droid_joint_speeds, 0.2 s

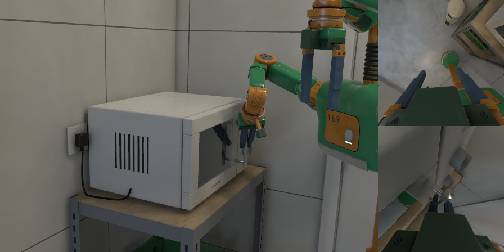R joints 135 58 -141 134 -87 105 -16, 242 -336 86, -17 -59 -79, -98 18 7, 14. L joints 158 22 -137 63 148 -111 25, 339 181 310, 0 0 -100, 0 -100 0, 80. Torso joints 932. Camera 825 871 419, -30 -93 -20, -95 30 2

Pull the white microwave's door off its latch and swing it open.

[-0.06, -0.12, 0.08, 0.05, 0.18, -0.03, 0.27, 1.00, 0.02, 0.02, 0.00, 0.02, 0.00, 0.00, 0.00, 0.00, 0.000]
